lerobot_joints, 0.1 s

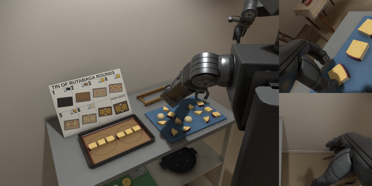R joints 123 13 -110 88 86 -69 77, 568 21 430, 0 0 -100, 100 0 0, 81, tips 13 -10 103, 18 89 104, 3 90 105, -11 90 102, -24 88 86. L joints 35 25 -32 68 68 -69 -59, 562 166 65, 0 0 -100, -34 94 0, 41, tips 13 -13 104, 20 -66 105, 6 -66 105, -8 -34 55, -18 -33 50. Torso joints 863. Base. Camera -582 280 781, 83 21 -51, 21 -98 -6
{"right_j1.pos": 122.8, "right_j2.pos": 12.5, "right_j3.pos": -110.1, "right_j4.pos": 88.3, "right_j5.pos": 86.2, "right_j6.pos": -68.9, "right_j7.pos": 77.2, "right_grip.pos": 100, "right_thumb_x.pos": 12.5, "right_thumb_y.pos": -10.4, "right_thumb_z.pos": 103.3, "right_index_x.pos": 17.7, "right_index_y.pos": 89.0, "right_index_z.pos": 104.3, "right_middle_x.pos": 3.3, "right_middle_y.pos": 89.6, "right_middle_z.pos": 105.3, "right_ring_x.pos": -10.5, "right_ring_y.pos": 89.9, "right_ring_z.pos": 102.2, "right_little_x.pos": -23.7, "right_little_y.pos": 87.8, "right_little_z.pos": 85.8, "left_j1.pos": 35.1, "left_j2.pos": 25.4, "left_j3.pos": -32.1, "left_j4.pos": 68.3, "left_j5.pos": 68.0, "left_j6.pos": -69.2, "left_j7.pos": -59.0, "left_grip.pos": 51, "left_thumb_x.pos": 12.9, "left_thumb_y.pos": -12.6, "left_thumb_z.pos": 104.5, "left_index_x.pos": 20.2, "left_index_y.pos": -66.0, "left_index_z.pos": 105.1, "left_middle_x.pos": 5.8, "left_middle_y.pos": -66.1, "left_middle_z.pos": 105.2, "left_ring_x.pos": -8.2, "left_ring_y.pos": -33.6, "left_ring_z.pos": 55.5, "left_little_x.pos": -18.0, "left_little_y.pos": -32.8, "left_little_z.pos": 49.8, "t1.pos": 862.7, "forward.pos": 0.0, "left.pos": 0.0, "turn_left.pos": 0.0}

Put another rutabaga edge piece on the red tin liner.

{"right_j1.pos": 122.8, "right_j2.pos": 12.5, "right_j3.pos": -110.1, "right_j4.pos": 88.2, "right_j5.pos": 86.2, "right_j6.pos": -68.9, "right_j7.pos": 77.1, "right_grip.pos": 100, "right_thumb_x.pos": 12.5, "right_thumb_y.pos": -10.3, "right_thumb_z.pos": 103.3, "right_index_x.pos": 17.8, "right_index_y.pos": 89.0, "right_index_z.pos": 104.3, "right_middle_x.pos": 3.3, "right_middle_y.pos": 89.6, "right_middle_z.pos": 105.3, "right_ring_x.pos": -10.6, "right_ring_y.pos": 89.9, "right_ring_z.pos": 102.2, "right_little_x.pos": -23.7, "right_little_y.pos": 87.8, "right_little_z.pos": 85.8, "left_j1.pos": 34.9, "left_j2.pos": 25.0, "left_j3.pos": -32.1, "left_j4.pos": 67.4, "left_j5.pos": 67.8, "left_j6.pos": -68.5, "left_j7.pos": -59.5, "left_grip.pos": 52, "left_thumb_x.pos": 13.0, "left_thumb_y.pos": -11.5, "left_thumb_z.pos": 104.5, "left_index_x.pos": 20.2, "left_index_y.pos": -67.1, "left_index_z.pos": 105.1, "left_middle_x.pos": 5.7, "left_middle_y.pos": -66.5, "left_middle_z.pos": 105.1, "left_ring_x.pos": -8.3, "left_ring_y.pos": -33.7, "left_ring_z.pos": 55.9, "left_little_x.pos": -17.4, "left_little_y.pos": -32.9, "left_little_z.pos": 49.0, "t1.pos": 862.6, "forward.pos": -0.2, "left.pos": -0.1, "turn_left.pos": 0.0}
